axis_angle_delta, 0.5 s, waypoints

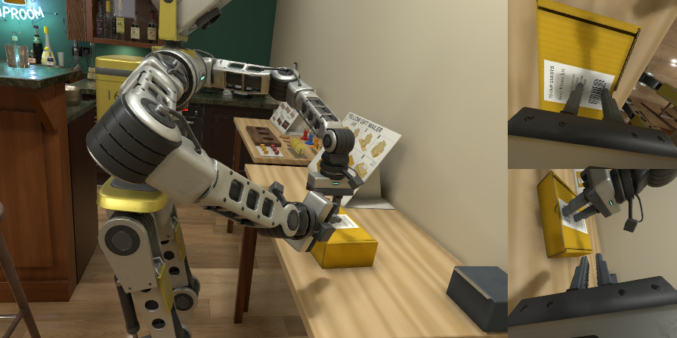R 430 -242 143, 68 66 -32, 37 7 93, 14. L 458 -90 81, 1 0 -100, -98 -20 -1, 34. Base. Camera 200 -931 480, 7 95 -32, 99 -4 11

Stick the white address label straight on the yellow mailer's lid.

right position: 0.0 0.0 0.0; gripper: 6.4
left position: -1.2 4.1 6.8; rotation: -0.31 0.95 -0.11 0.4; gripper: 8.0
base: 0.0 0.0 0.0
